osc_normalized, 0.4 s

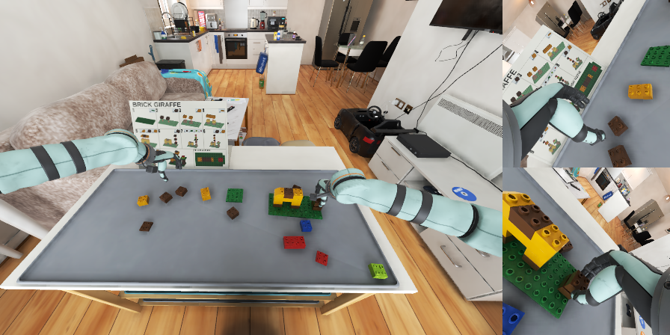R 552 -245 58, -3 -2 -100, 99 -13 -2, 29, tips 13 17 104, 18 59 106, 3 60 105. L 623 282 123, 0 0 -100, -93 37 0, 55, tips 12 -5 104, 18 -73 106, 3 -74 105. Base. Head 0 31. Camera 189 0 553, 73 0 -68, 0 -100 0

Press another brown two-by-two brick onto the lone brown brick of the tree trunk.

[0.001, 0.002, -0.029, 0.000, 0.000, 0.000, 0.35, 0.000, 0.000, 0.000, 0.000, 0.000, 0.000, 0.000, 0.000, 0.000, 0.000, 0.000, 0.000, 0.000, 0.000, 0.000, -0.37, 0.000, 0.000, 0.000, 0.000, 0.000, 0.000, 0.000, 0.000, 0.000, 0.000, 0.000, 0.000, 0.000, 0.000]
